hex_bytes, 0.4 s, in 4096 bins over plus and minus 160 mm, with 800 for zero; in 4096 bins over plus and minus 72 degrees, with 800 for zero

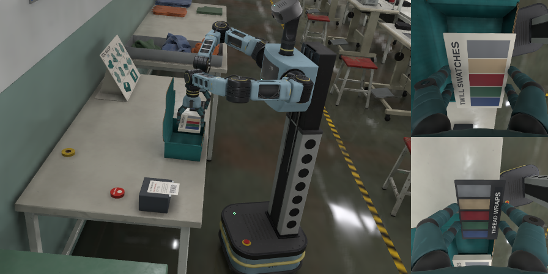R 37 891 1947, 0 100 0, 100 0 -6, 69, tips 19 -42 131, 19 44 131, -19 43 131, -19 -42 131. L 5 888 1747, 0 100 0, 100 0 -5, 94, tips 19 55 132, 19 -56 132, -19 -56 132, -19 55 132. Base. Camera 1807, 4 48 87, 100 -8 0

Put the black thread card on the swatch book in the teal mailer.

7FF80480380080080083A8008008008008008008008008008008008007FF80B8277FB7FC80D49C800800800800800800800800800800800800800800800
